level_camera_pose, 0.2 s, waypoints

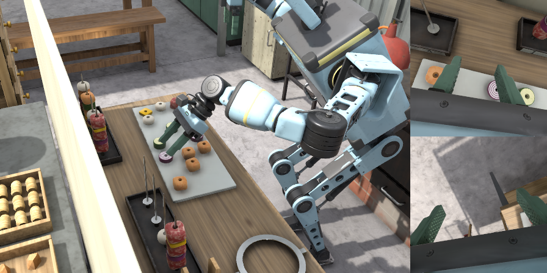R 108 612 1542, 0 100 0, 20 0 -98, 110. L -90 736 960, -65 70 -28, -40 0 91, 52. Base. Camera 848, 1 59 81, 100 -2 0
R527653635500600500520500402110 L478684490435570472460500591052 B500500500

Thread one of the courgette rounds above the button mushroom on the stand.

L474687503435570472460499592052
